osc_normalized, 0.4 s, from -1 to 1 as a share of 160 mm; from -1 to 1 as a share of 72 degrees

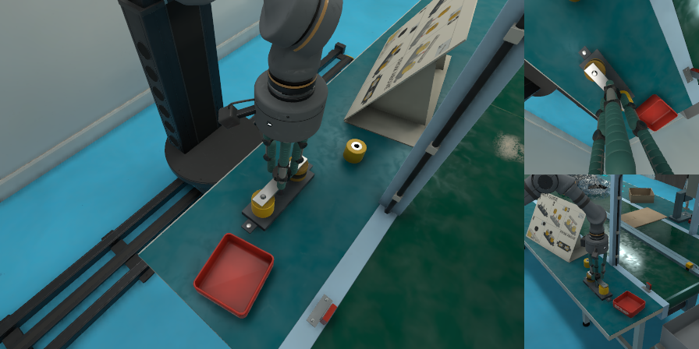R 560 -282 832, 0 0 -100, 100 7 0, 32. Camera 742 -566 1299, -36 45 -82, 77 64 1

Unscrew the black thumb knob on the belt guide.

[-0.001, 0.001, -0.009, -0.001, 0.000, -0.189, 0.32]
